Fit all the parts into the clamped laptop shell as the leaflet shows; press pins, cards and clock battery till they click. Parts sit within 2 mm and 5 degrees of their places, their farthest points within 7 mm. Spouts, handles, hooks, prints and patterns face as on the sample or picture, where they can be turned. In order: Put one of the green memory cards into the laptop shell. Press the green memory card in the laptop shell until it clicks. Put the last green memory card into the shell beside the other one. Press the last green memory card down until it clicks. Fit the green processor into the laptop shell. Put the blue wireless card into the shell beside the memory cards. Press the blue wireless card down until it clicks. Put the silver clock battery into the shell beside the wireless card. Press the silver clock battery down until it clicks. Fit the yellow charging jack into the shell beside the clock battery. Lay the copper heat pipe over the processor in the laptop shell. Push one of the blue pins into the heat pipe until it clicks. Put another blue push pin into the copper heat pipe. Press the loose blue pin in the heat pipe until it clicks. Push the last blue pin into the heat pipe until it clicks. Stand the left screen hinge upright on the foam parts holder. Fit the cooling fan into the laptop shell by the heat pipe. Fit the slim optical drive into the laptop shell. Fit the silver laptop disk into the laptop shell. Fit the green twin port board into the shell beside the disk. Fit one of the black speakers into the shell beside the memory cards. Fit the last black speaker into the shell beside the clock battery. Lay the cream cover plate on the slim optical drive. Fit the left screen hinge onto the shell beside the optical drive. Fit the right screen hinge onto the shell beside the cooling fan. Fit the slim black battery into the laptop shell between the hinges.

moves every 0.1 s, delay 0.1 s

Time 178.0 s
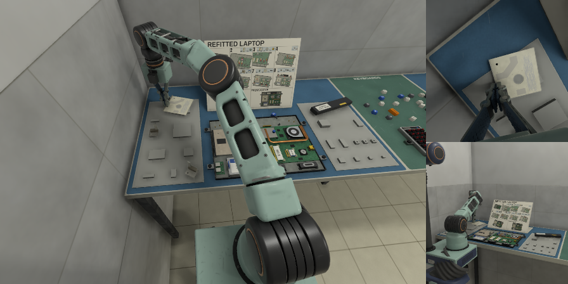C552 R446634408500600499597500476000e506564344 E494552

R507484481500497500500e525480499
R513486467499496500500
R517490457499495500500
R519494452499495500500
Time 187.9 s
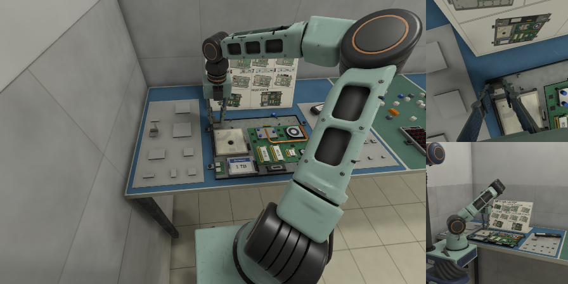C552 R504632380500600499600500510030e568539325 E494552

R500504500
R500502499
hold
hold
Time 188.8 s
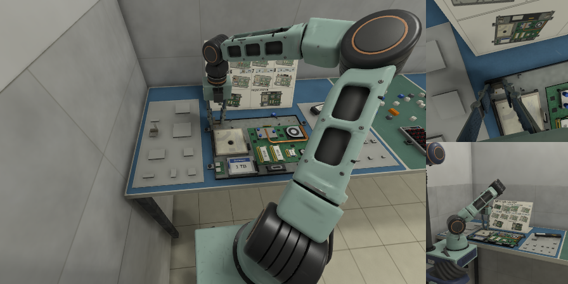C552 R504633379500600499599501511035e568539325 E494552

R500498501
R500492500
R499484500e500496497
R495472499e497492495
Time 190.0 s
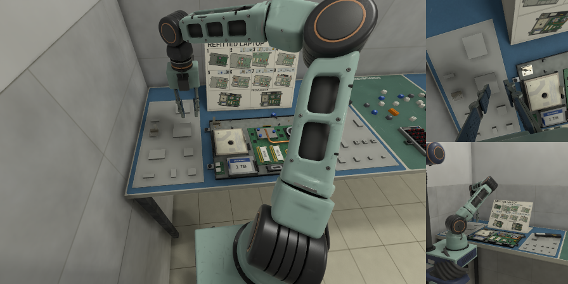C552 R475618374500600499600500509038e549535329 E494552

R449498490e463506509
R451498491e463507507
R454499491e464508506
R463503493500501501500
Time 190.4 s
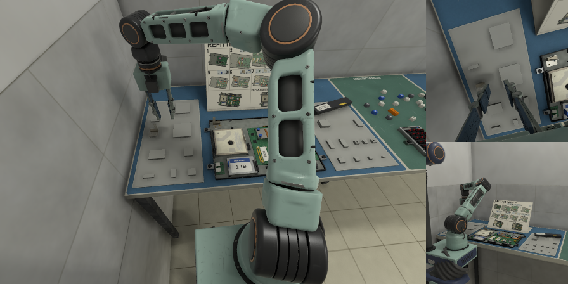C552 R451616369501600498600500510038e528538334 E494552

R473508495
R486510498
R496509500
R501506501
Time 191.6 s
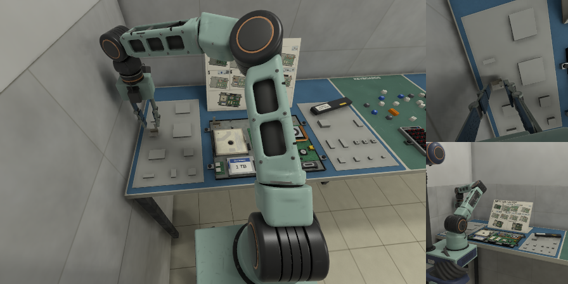C552 R441625367500600498600500509038e522542336 E494552

R500514500
R500509500
R500505500
hold
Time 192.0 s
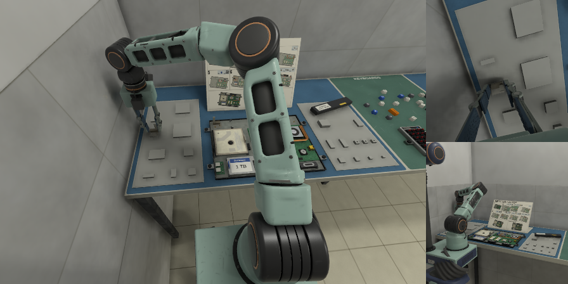C552 R441632367500600498600500509038e522545338 E494552

hold
R500500500500500500484
hold
hold
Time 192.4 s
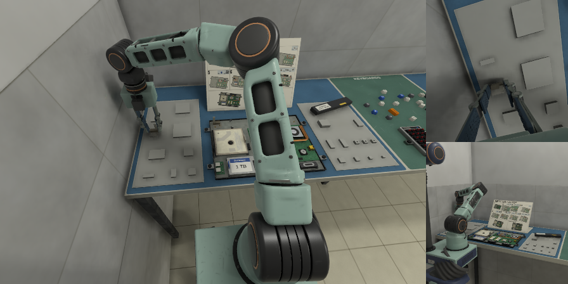C552 R441632367500600498600500509035e522545338 E494552

hold
hold
hold
R500498500
R502492500
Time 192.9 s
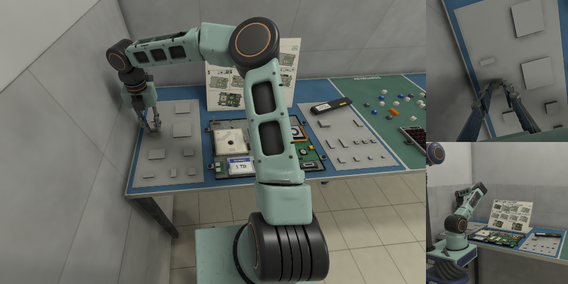C552 R441632367500600498600500509030e522545338 E494552

R507485501
R524484502
R541487502e538485492
R552492503e545487491
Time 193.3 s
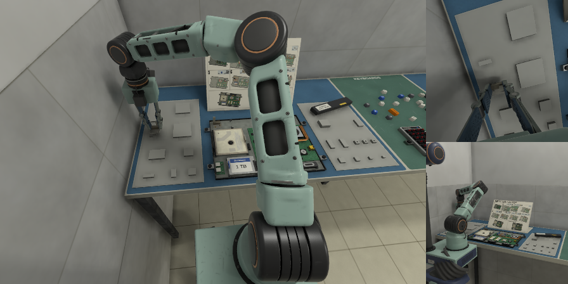C552 R446627368500600499600500509030e526541336 E494552

R554496504500500500500e545489488
R554499503e543490486
R554499503e540491484
R553499504e538493483
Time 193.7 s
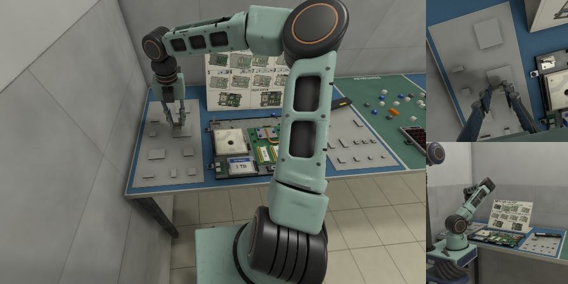C552 R468625369499600499600501509030e546536331 E494552

R554499504e537495482
R554499504e535496481
R554499504e533498481
R553499505e531500481
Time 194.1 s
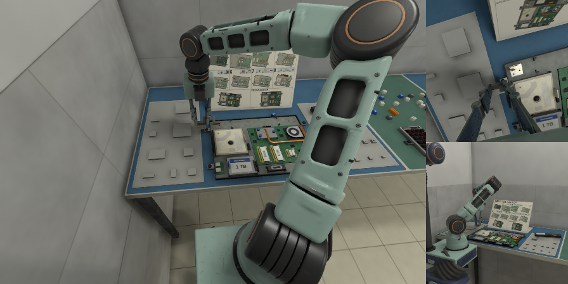C552 R495624371498600499600502509030e567533321 E494552

R553499506499500499500e529501481
R552499507e527503481
R553499508e525503481
R553499508e524504482
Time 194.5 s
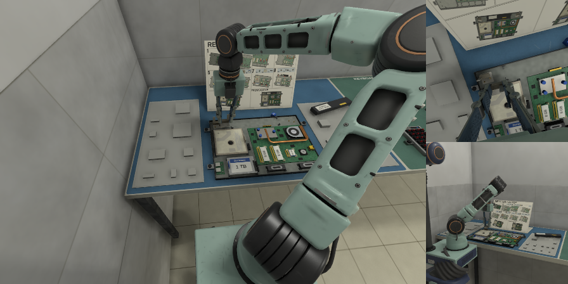C552 R515624374498600499600502509030e577534314 E494552

R553499508e522505483
R552499509e520507485
R553499510e519508486
R553499511e517508488
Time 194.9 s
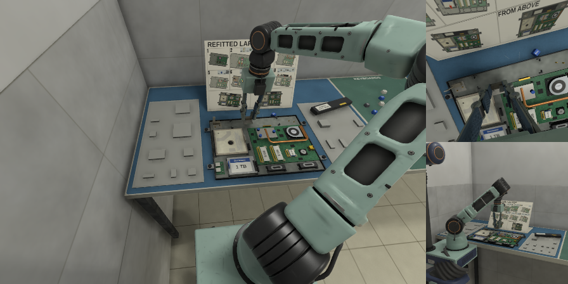C552 R539624378498600499600502509030e587537307 E494552

R553499511e515509490
R552499510e514510492
R551499510e512511494
R552500511e511511496
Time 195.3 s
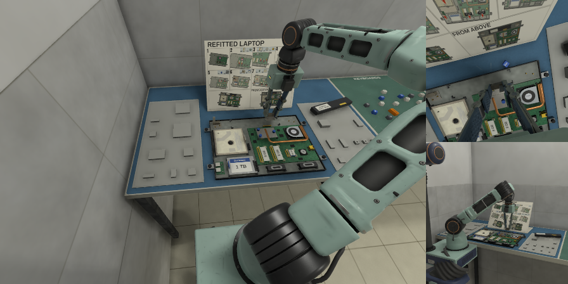C552 R562623383498600499600502510030e595541302 E494552

R548503510e510512499
R537509508
R526514506
R513514503
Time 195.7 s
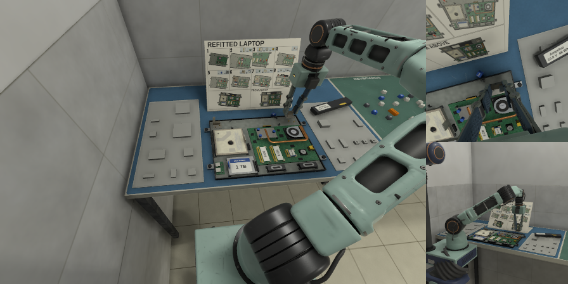C552 R582625387498600499600502509030e599547302 E494552

R503511501
R500506500
hold
hold
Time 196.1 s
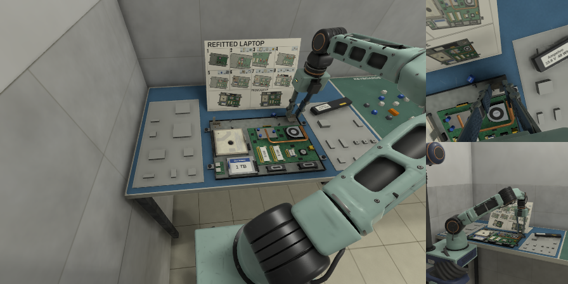C552 R586630388499600499600501509030e600549302 E494552

R499499500
hold
R499502500
R499505500
R499506500
R499505500
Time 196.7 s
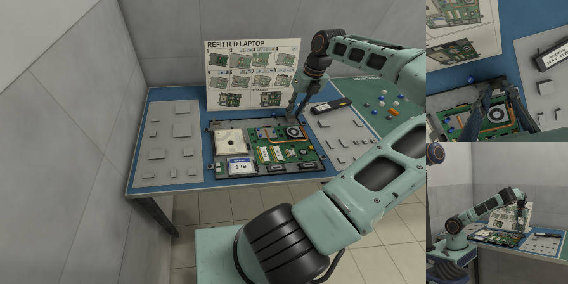C552 R585632388499600499600501509030e600549302 E494552

R500504500500500501500
R500504500
R500503500
hold
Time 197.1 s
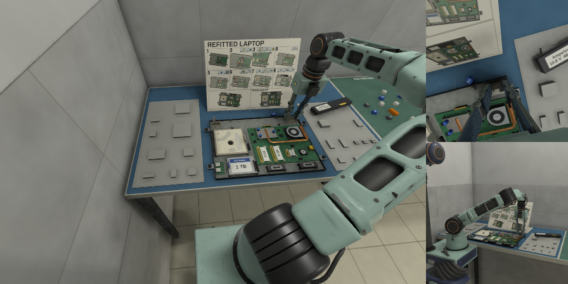C552 R585633388498600499600502509030e601550303 E494552

hold
R499500499
R499499499500500500510
R499498499500500501505
hold
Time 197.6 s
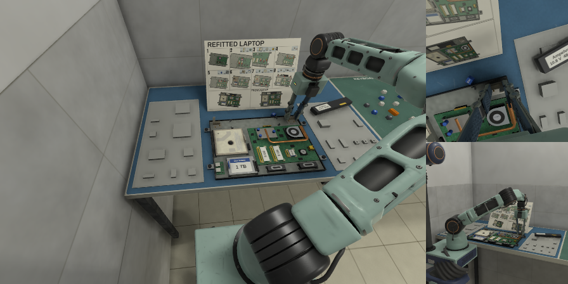C552 R585633388498600499600502509032e601550302 E494552

R501500500500500500500
R500499500
R500491500e500499499
R501482500e498496498
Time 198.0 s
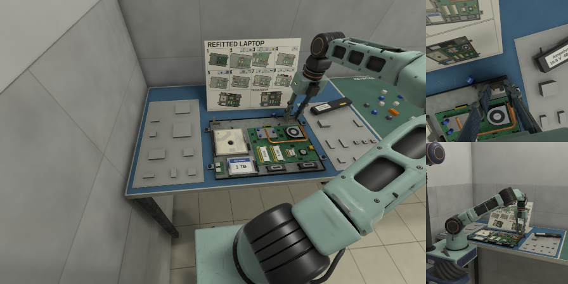C552 R585632387498600499600502510035e601550302 E494552

R505473502500504500500e495491498
R510469504501508499503e494489499
R517477507501513499500
R524491508502517499500
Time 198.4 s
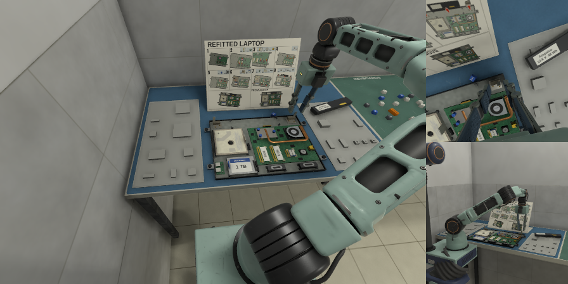C552 R588621389499600501600501501038e599546302 E494552

R526499509502518499500
R526500509502519498500
R525501510502519498500
R525501509502518498504e500505505
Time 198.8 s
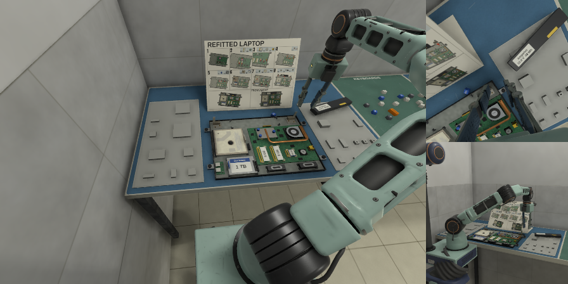C552 R599620393501600503596500473038e598546303 E494552

R526501509502519498500e501508506
R526502509503519498505e500506506
R526502509503518498500
R526501509502518498500
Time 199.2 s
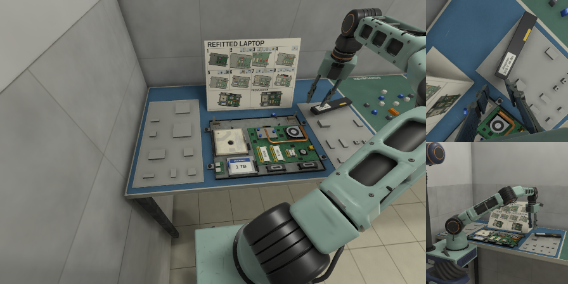C552 R609620396504600505587499450044e598549306 E494552

R525501509502518498500
R525501509502519498504
R525501509502519498500
R525502509502518498500
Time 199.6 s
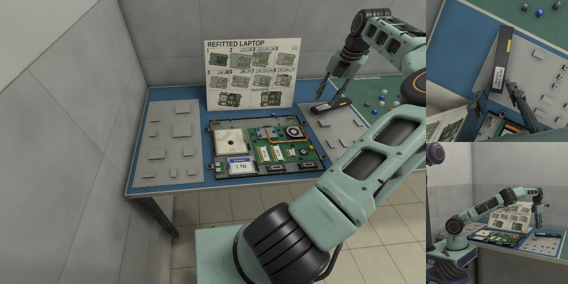C552 R621621400508600505569499428048e596551311 E494552

R525502509503518498500
R524503508503518498500
R520506507502514498500
R516509506501511499503
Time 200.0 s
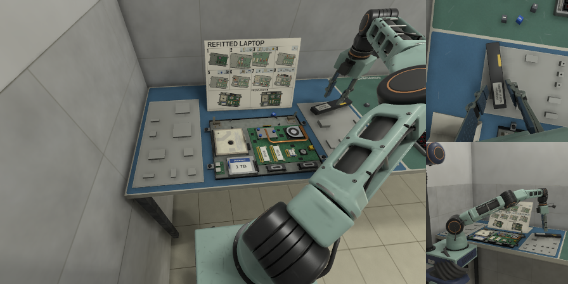C552 R633622405512599506544500410048e593558319 E494552

R509510504501507499503
R503510502
R501506500
hold
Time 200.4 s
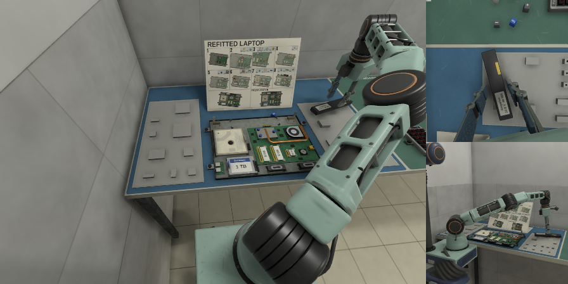C552 R636626406513599506536500407051e593561321 E494552

hold
R500499500
hold
hold
R500505501
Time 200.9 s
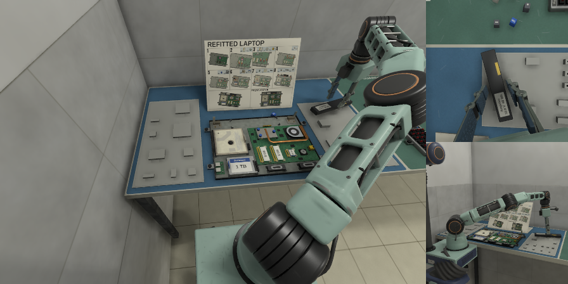C552 R636627406513599506536500407051e593561321 E494552

R500509501
R500511501e504507501
R500509500
R500508500
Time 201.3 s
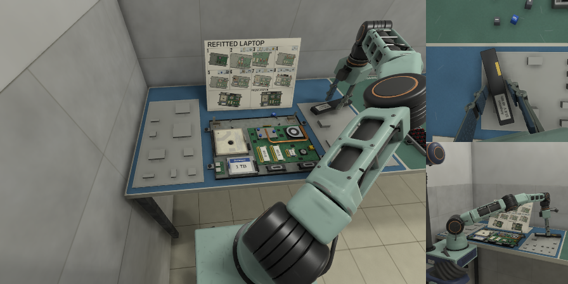C552 R636631406513599506536500407051e594563320 E494552

R500504500
R500502500
hold
R500500500500500500481
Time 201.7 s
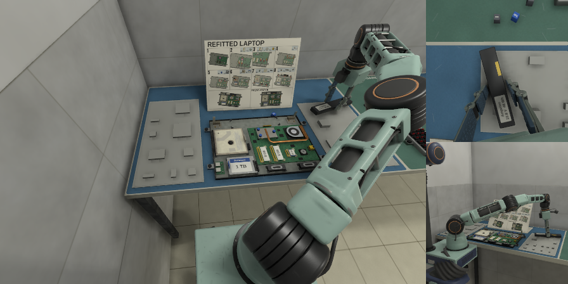C552 R636632406513599506537500407051e594563320 E494552

hold
hold
hold
hold
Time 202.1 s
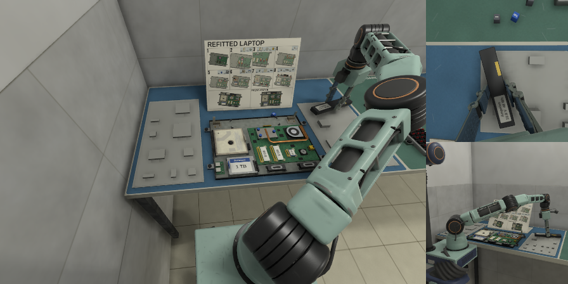C552 R636632406513599506536500407040e594563320 E494552

hold
R500495500
R499487499
R489478497500501500500
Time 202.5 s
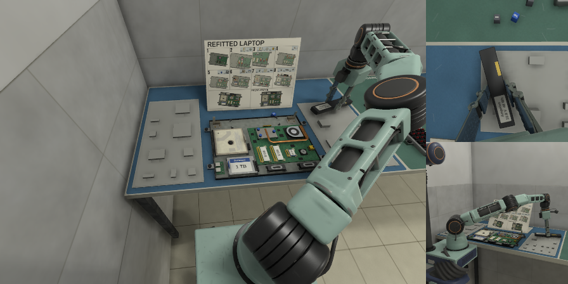C552 R636630406513599506537500407040e594562320 E494552

R473471493500502500500
R460474490500503500500
R453485486500504500500e500469478
R448494485499505501500
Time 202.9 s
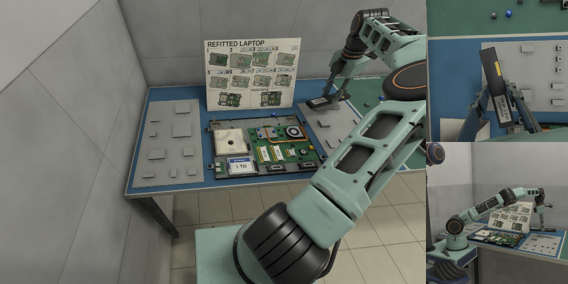C552 R620621402514599505532500405040e593549312 E494552

R448497486499505501500
R448497486500504501500e491478488
R447498486500504501500e490480489
R448497486500505501500e488481492
